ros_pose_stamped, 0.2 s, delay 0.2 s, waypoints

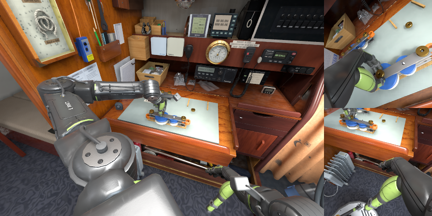R 281 141 64, -42 30 -86, 73 67 -12, 96, tips 15 -12 123, 21 106 124, 4 106 125, -13 107 122, -28 104 102. L 332 535 71, -1 0 -100, -71 -70 1, 17, tips 17 -31 124, 23 -64 125, 6 -63 124, -10 -40 62, -21 -39 57. Base. Head 59 38. Camera 63 77 526, 40 67 -62, 86 -51 0
right_pose: {position: {x: 0.2806, y: 0.1411, z: 0.0643}, orientation: {x: -0.402, y: -0.876, z: -0.052, w: 0.262}}
right_gripper: {position: 0.0960}
right_thumb: {thumb_x: 0.0150, thumb_y: -0.0120, thumb_z: 0.1231}
right_index: {index_x: 0.0211, index_y: 0.1057, index_z: 0.1242}
right_middle: {middle_x: 0.0040, middle_y: 0.1063, middle_z: 0.1253}
right_ring: {ring_x: -0.0125, ring_y: 0.1067, ring_z: 0.1216}
right_little: {little_x: -0.0281, little_y: 0.1044, little_z: 0.1022}
left_pose: {position: {x: 0.3317, y: 0.5353, z: 0.0709}, orientation: {x: 0.922, y: -0.388, z: -0.005, w: 0.003}}
left_gripper: {position: 0.0172}
left_thumb: {thumb_x: 0.0166, thumb_y: -0.0312, thumb_z: 0.1238}
left_index: {index_x: 0.0232, index_y: -0.0638, index_z: 0.1245}
left_middle: {middle_x: 0.0065, middle_y: -0.0630, middle_z: 0.1242}
left_ring: {ring_x: -0.0098, ring_y: -0.0399, ring_z: 0.0623}
left_little: {little_x: -0.0207, little_y: -0.0389, little_z: 0.0565}
base: {forward: 0.0000, left: 0.0000, turn_left: 0.000}
head: {pan: 1.037, tilt: 0.672}

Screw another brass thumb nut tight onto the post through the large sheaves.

right_pose: {position: {x: 0.2814, y: 0.1411, z: 0.0636}, orientation: {x: -0.406, y: -0.874, z: -0.052, w: 0.262}}
left_pose: {position: {x: 0.3321, y: 0.5361, z: 0.0722}, orientation: {x: 0.755, y: -0.656, z: -0.001, w: -0.001}}
left_gripper: {position: 0.0028}
left_thumb: {thumb_x: 0.0145, thumb_y: -0.0453, thumb_z: 0.1190}
left_index: {index_x: 0.0224, index_y: -0.0584, index_z: 0.1230}
left_middle: {middle_x: 0.0055, middle_y: -0.0570, middle_z: 0.1221}
left_ring: {ring_x: -0.0098, ring_y: -0.0400, ring_z: 0.0582}
left_little: {little_x: -0.0208, little_y: -0.0395, little_z: 0.0534}
base: {forward: 0.0001, left: 0.0000, turn_left: 0.000}
